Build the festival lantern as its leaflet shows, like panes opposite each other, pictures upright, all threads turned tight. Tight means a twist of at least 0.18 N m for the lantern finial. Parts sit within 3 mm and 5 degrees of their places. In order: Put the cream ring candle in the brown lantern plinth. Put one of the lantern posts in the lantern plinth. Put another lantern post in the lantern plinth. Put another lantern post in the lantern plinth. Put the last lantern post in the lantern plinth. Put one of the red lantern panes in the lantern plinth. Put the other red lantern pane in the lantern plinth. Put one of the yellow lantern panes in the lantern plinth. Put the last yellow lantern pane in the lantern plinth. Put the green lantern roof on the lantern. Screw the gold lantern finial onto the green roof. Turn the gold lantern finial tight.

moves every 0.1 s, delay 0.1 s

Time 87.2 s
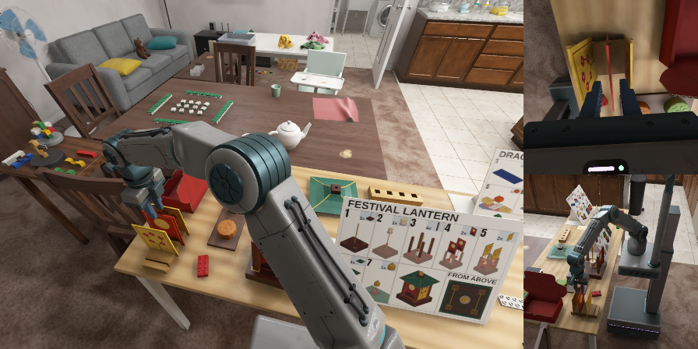C543 R420641357500600501522499598024e491557313

R500511500
hold
hold
hold
R501488500
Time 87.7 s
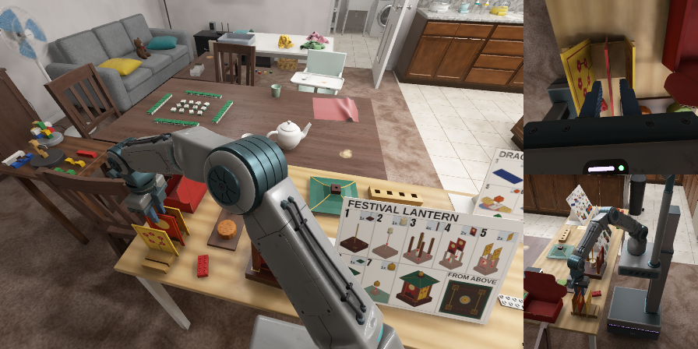C543 R420644357500600501522499598024e491558313

R501477500
R502467500
R504467499
R510473497499500500500
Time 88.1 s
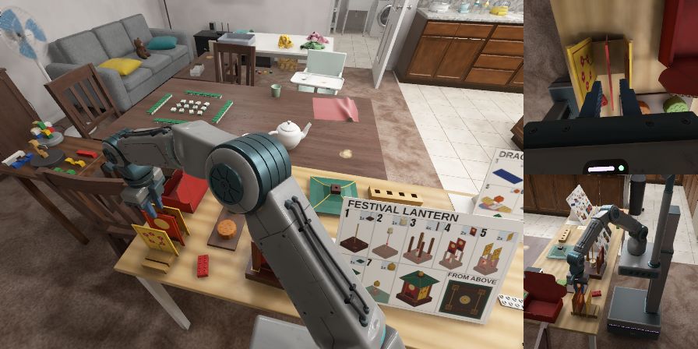C543 R420635357500600501522499598024e493554311

R515481496
R512490497499499500500
hold
hold
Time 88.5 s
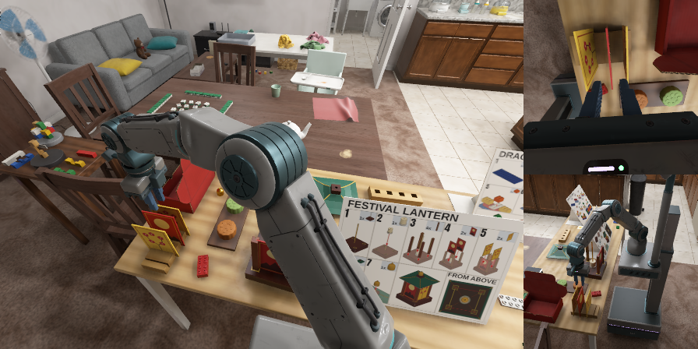C543 R425628355499600500521500598024e497550309

hold
R494511501
R489523503500501500500
R487531504
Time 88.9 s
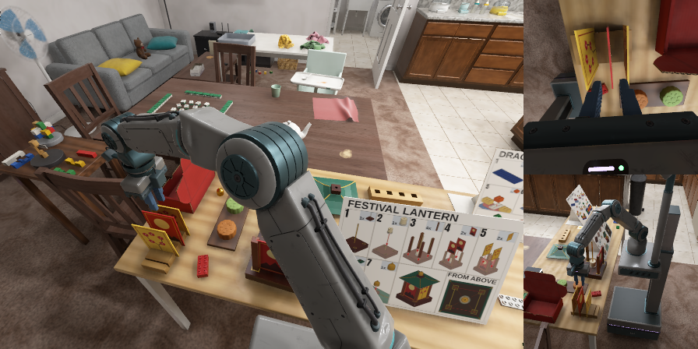C543 R423631356500600500521500598024e494553311

R491530503
R496526500501500500500
R499520500
R500511500
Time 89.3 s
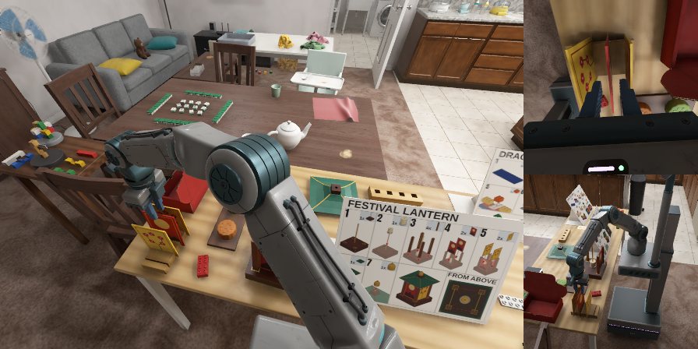C543 R420642356500600500522500598024e491558313

hold
hold
hold
R500499500500500500476
hold
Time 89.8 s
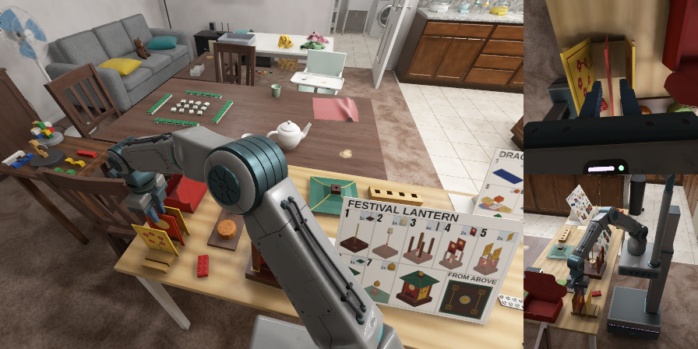C543 R420644357500600500522500598024e491558313

hold
hold
hold
hold
R501487500
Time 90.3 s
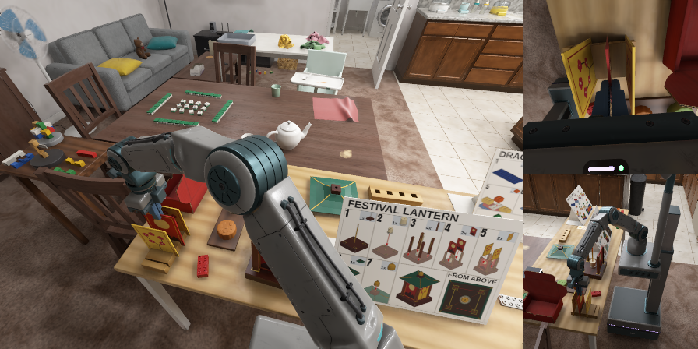C543 R420644356500600500522500598002e491558313

R501474500
R504461497
R509456494
R519450489
